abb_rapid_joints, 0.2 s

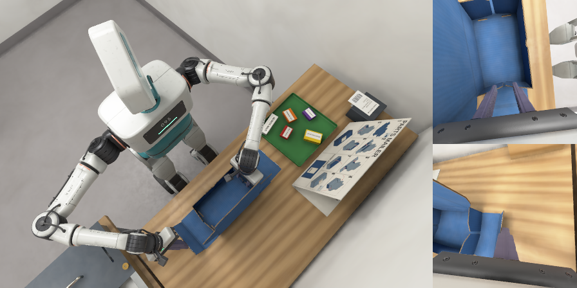R joints 118 71 -120 111 -81 56 42, 497 -283 59, 35 31 -88, -3 -94 -34, 0. L joints 108 23 -103 86 -71 82 -31, 490 73 82, -1 -7 -100, -100 4 0, 44. Torso joints 285. Base. Camera 655 -131 1212, -30 20 -93, 72 69 -8
T_ROB_R: MoveAbsJ [118.2,71.0,-119.9,111.1,-80.6,56.3,41.9], vmax, fine, tool0;
T_ROB_R: g_MoveTo 0.0;
T_ROB_L: MoveAbsJ [108.1,22.8,-102.9,86.2,-70.7,82.3,-31.4], vmax, fine, tool0;
T_ROB_L: g_MoveTo 44.1;
Set_torso [285.2];
Set_base [0.0,0.0,0.0];

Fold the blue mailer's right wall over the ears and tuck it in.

T_ROB_R: MoveAbsJ [118.3,65.5,-120.1,113.4,-85.8,56.9,50.4], vmax, fine, tool0;
T_ROB_L: MoveAbsJ [107.4,22.8,-103.3,86.2,-71.0,81.9,-31.5], vmax, fine, tool0;
T_ROB_L: g_MoveTo 44.6;
